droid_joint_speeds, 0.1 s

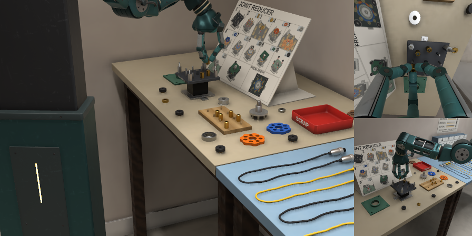R joints 31 47 51 -34 -77 -120, 540 -348 975, 0 0 -100, -1 100 0, 9, tips 0 -12 152, 11 7 152, -11 7 153. Torso joints 779. Base. Camera -1222 -441 1477, 92 11 -38, 10 -99 -3

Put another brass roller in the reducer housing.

[0.02, 0.02, -0.21, -0.02, 0.17, 0.10, 1.00, 0.000, 0.000, 0.000, 0.000, 0.000, 0.000, 0.000, 0.000, 0.000, 0.000, 0.000, 0.000, 0.00]
